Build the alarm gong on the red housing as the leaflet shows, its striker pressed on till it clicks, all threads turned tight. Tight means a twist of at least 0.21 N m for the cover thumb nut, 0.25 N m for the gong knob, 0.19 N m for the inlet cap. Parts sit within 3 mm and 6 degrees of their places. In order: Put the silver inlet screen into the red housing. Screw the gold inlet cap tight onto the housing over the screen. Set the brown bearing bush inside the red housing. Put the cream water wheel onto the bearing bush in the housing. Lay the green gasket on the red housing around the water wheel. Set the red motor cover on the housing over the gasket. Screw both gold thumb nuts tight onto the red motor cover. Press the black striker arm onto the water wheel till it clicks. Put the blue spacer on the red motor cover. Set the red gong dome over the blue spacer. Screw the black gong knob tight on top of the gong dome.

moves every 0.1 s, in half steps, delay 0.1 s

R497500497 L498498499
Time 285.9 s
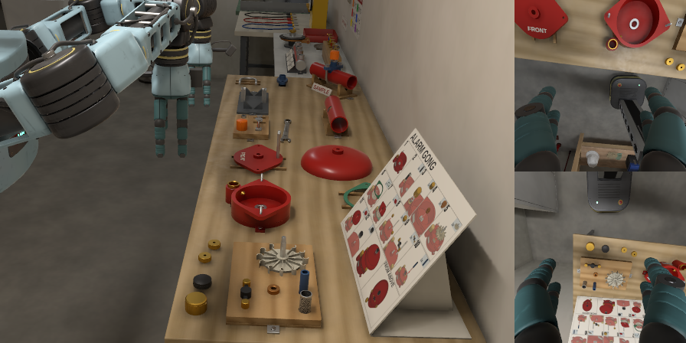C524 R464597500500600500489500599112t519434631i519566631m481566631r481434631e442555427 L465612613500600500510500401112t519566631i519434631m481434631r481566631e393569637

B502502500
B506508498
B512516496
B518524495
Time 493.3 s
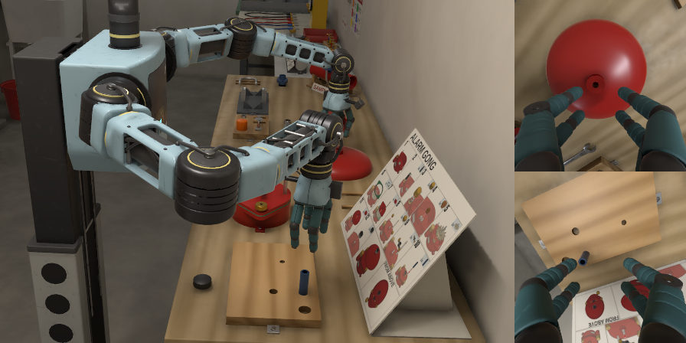C524 R530651504499600501536500593060t518462631i519538631m481537631r481463631e483594446 L561658671500600500429500430045t519530631i519470631m481470631r481530631e486587662

R509532445
hold
hold
hold
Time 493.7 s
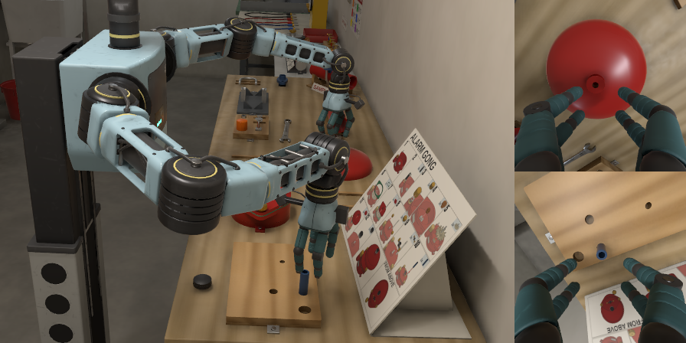C524 R532656495500600500539500592060t518462631i519538631m481537631r481463631e478596442 L561657671500600500429500430045t519530631i519470631m481470631r481530631e486587662

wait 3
R498500501
R499500502
hold
hold
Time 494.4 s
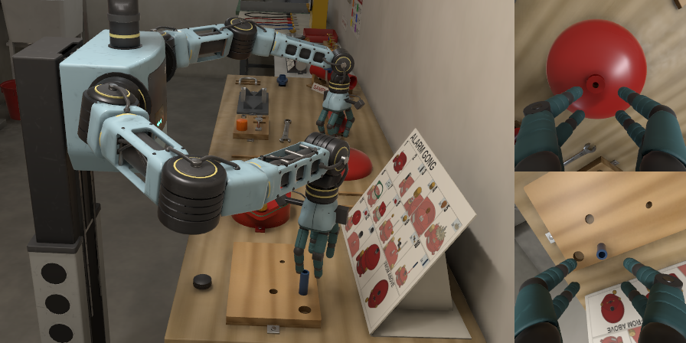C524 R532656496500600500539500592060t518462631i519538631m481537631r481463631e478596442 L561657671500600500429500430045t519530631i519470631m481470631r481530631e486587662

hold
hold
R498516499t500512500i500488500m500488500r500512500
R498534499
R498550501t500512500i500488500m500488500r500512500
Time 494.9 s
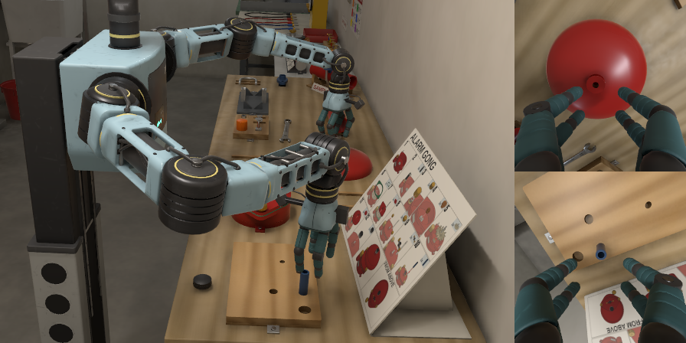C524 R532657496500600500539500592055t518465631i519536632m481536631r481465631e478596442 L561657671500600500429500430045t519530631i519470631m481470631r481530631e486587662

R496558501t500503499i500495499m500495499r500505499e504514505
R496552501t500511497i500483495m500484495r500516495
R496540499t500504499i500494499m500494499r500506499
R498524499t500511497i500483495m500484495r500516495
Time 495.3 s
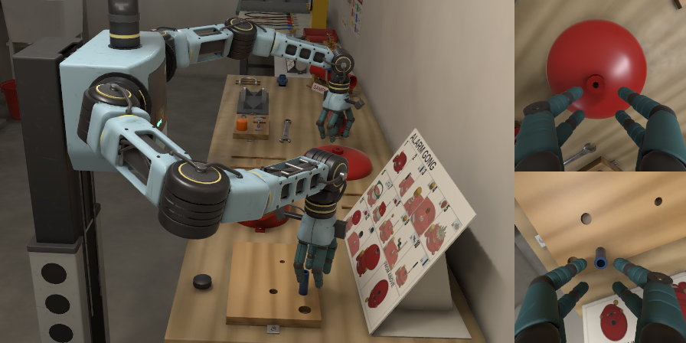C524 R532665496500600500539501592030t518477630i519523630m481523630r481477630e478599443 L562658671500600500429500430045t519530631i519470631m481470631r481530631e486587662

Rt500501500i500498500m500498500r500502500
Rt500497502i500505502m500505502r500494502
Rt500494502i500509503
hold
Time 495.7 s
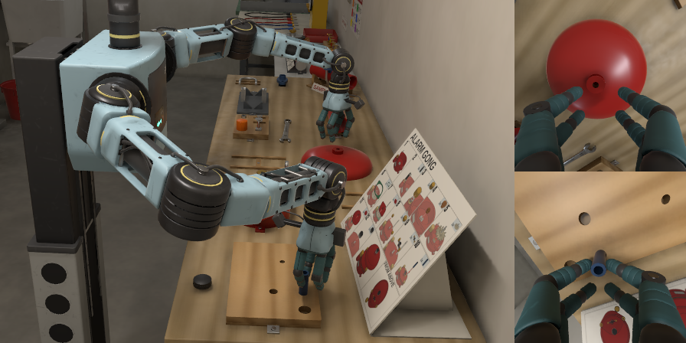C524 R532668496500600500539500592018t518482630i519516629m481515629r481485629e478600443 L561657671500600500429500430045t519530631i519470631m481470631r481530631e486587662

Rt500499500i500503501r500497501
Rt500504500i500495500m500497500r500503500 L498506501
Ri500495500m500496500r500504500 L497520505
Rt500504501i500495500 L498538509
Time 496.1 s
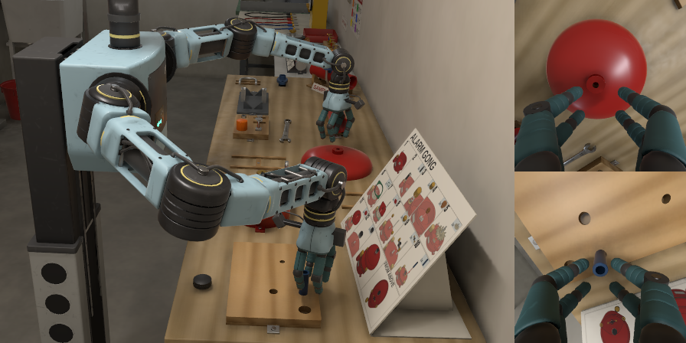C524 R532668496500600500539500592026t518479631i519521631m481520631r481479631e478600443 L562658671500600500429500430045t519530631i519470631m481470631r481530631e486587662

Rt500504500i500495500m500496500r500504500 L499550511
Rt500505500i500495500m500496501r500504501 L500552508
Rt500505500i500495500 L499544504
Rt501500500i500499500m500496500r500504500 L499530502
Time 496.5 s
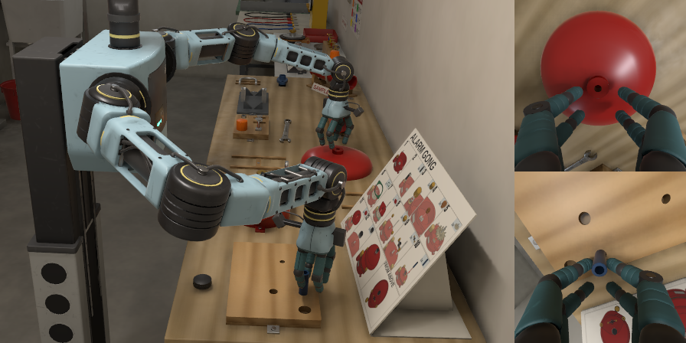C524 R532668496500600500539500592015t518484631i519515631m481515631r481484631e478600443 L562665673500600500429500430045t519530631i519470631m481470631r481530631e488590661

Rt500499500m500495500r500505500
Ri500500499m500495500r500505500
Rm500495500r500505500
Rm500495500r500505500
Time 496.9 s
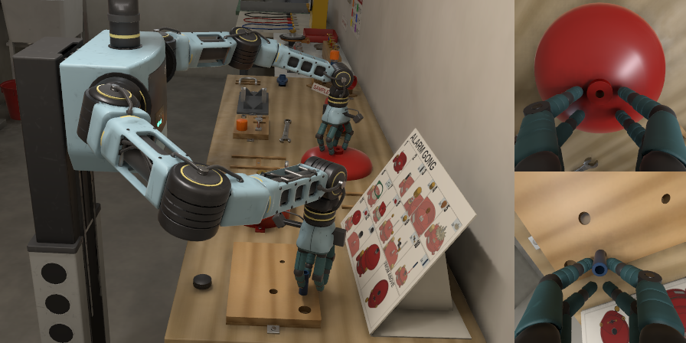C524 R532668496500600500539500592015t519484632i519515632m481510631r481489631e478600443 L562669673500600500429500430045t519530631i519470631m481470631r481530631e489593659

Rm500495500r500505500
Rt500504498i500495498m500496498r500504498
Rt500510496i500486495m500489494r500511494
Rt500515494i500479491m500481489r500519489
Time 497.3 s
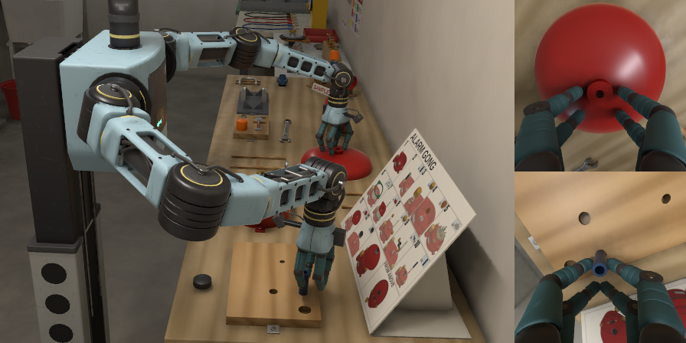C524 R532668496500600500539500592015t518484631i519515631m481506631r481493631e478600443 L562669673500600500429500430045t519530631i519470631m481470631r481530631e489593659

Rt500514494i500478489m500480488r500520488
R498494501t500514494i500478489
R498484499
R498472499r500519489
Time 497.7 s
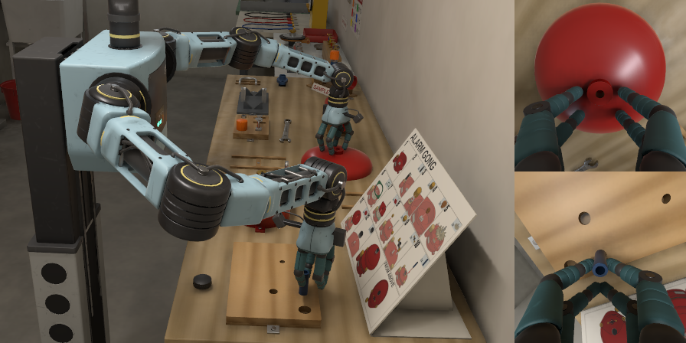C524 R532668496500600500539500592011t518487630i519514631m481505630r481494630e478600443 L562669673500600500429500430045t519530631i519470631m481470631r481530631e489593659

R498460499
R497452511
R495444531
R496440562
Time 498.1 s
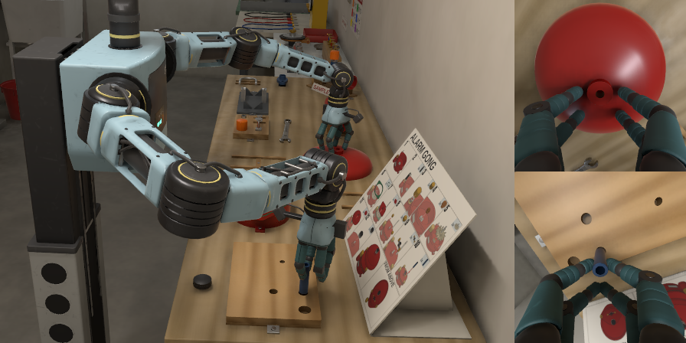C524 R532663496500600500539500592011t518487630i519514631m481505630r481494630e478598442 L562669673500600500429500430045t519530631i519470631m481470631r481530631e489593659

R494440598
R493440623e569486569
R492440638e572486581
R491442643e571484591
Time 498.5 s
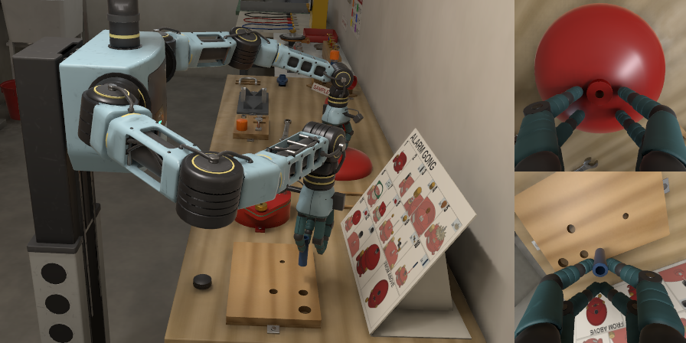C524 R532654509500600500539500592011t518487630i519514631m481505630r481494630e485596448 L562669673500600500429500430045t519530631i519470631m481470631r481530631e489593659

R490442645e568482601
R490442645502500499500e562480609
R490442645e557474619
R491440645 Le505502494
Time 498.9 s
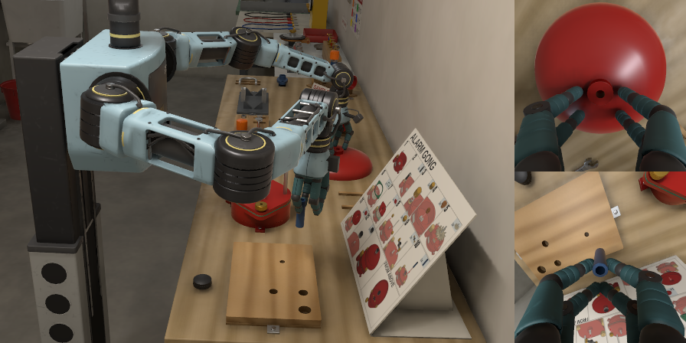C524 R531645532500600499539501592011t518487630i519514631m481505630r481494630e497593464 L562669673500600500429500430045t519530631i519470631m481470631r481530631e489592659

R491440643 L495498497
R491440643
R489442643
R490442641
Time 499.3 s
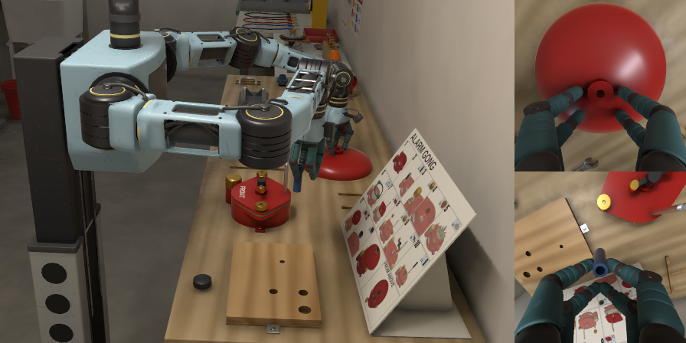C524 R530635556500600499539501592011t518487630i519514631m481505630r481494630e504588485 L562669673500600500429500430045t519530631i519470631m481470631r481530631e489592660

R490444639
R492462617
R492494584
R495514547
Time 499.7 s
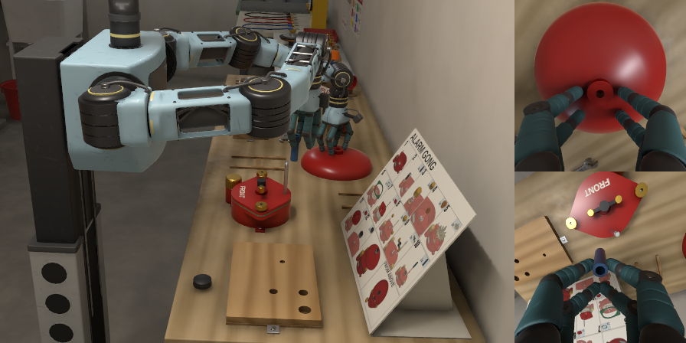C524 R529627579499600499539501592011t518487630i519514631m481505630r481494630e503583507 L562669673500600500429500430045t519530631i519470631m481470631r481530631e489592660

R498518520
hold
hold
hold
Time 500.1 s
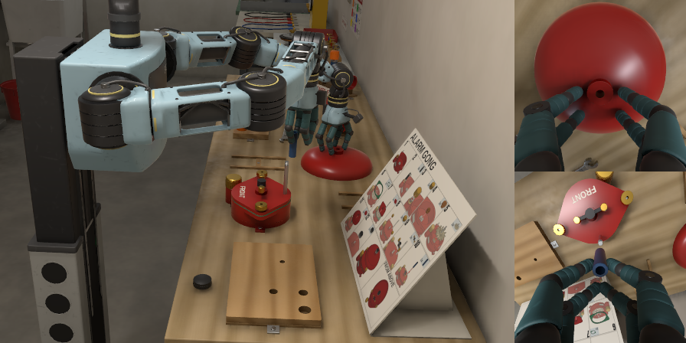C524 R529629585500600500539500592011t518487630i519514631m481505630r481494630e502584514 L562669673500600500429500430045t519530631i519470631m481470631r481530631e489592660

hold
hold
hold
R498498494 L497496497
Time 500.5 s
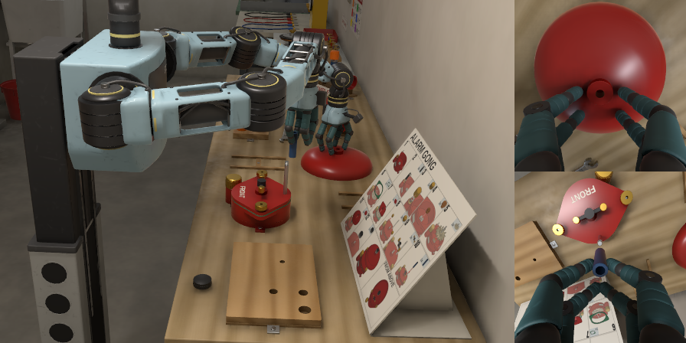C524 R529629585500600500539500592011t518487630i519514631m481505630r481494630e502584514 L562669673500600500429500430045t519530631i519470631m481470631r481530631e489592660

hold
hold
L495496497
hold
hold
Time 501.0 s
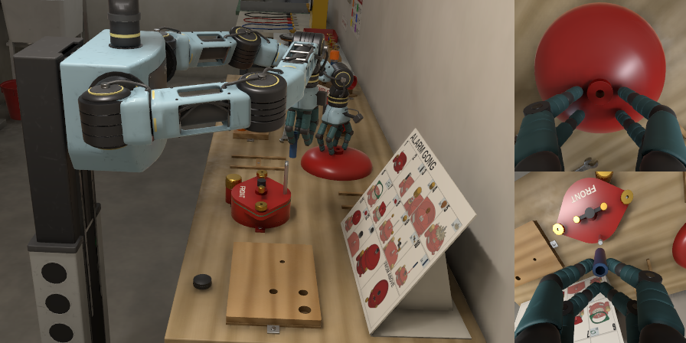C524 R529629585500600500539500592011t518487630i519514631m481505630r481494630e502584513 L562669673500600500429500430045t519530631i519470631m481470631r481530631e489592660

hold
R495500497
R493502498
R489504499
R488504502
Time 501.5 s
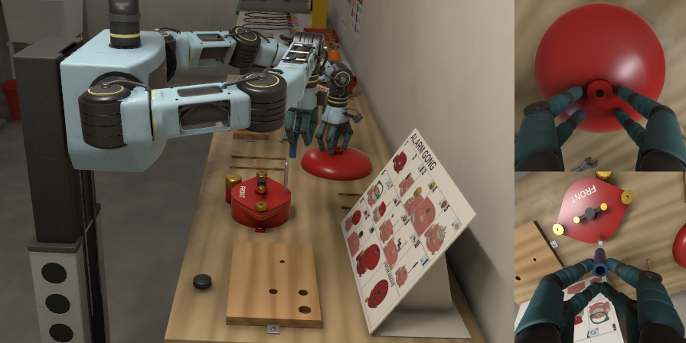C524 R529629585500600500539500592011t518487630i519514631m481505630r481494630e502584513 L562669673500600500429500430045t519530631i519470631m481470631r481530631e489592660

R486504502
R486504502
R486504502
R486504502502500499500
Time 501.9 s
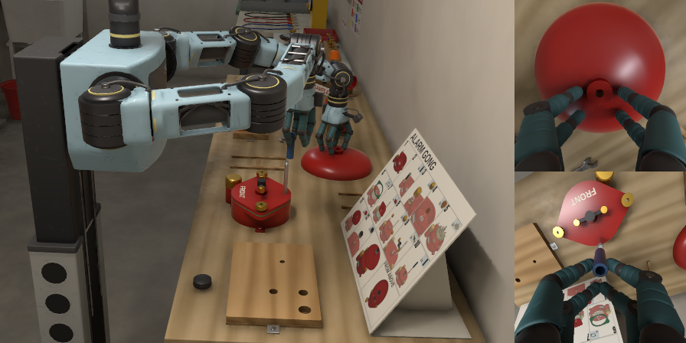C524 R527630585500600500539500592011t518487630i519514631m481505630r481494630e502584513 L562669673500600500429500430045t519530631i519470631m481470631r481530631e489592660

R488506502t500513495i500477489
R492510500
R495512497
R497510497
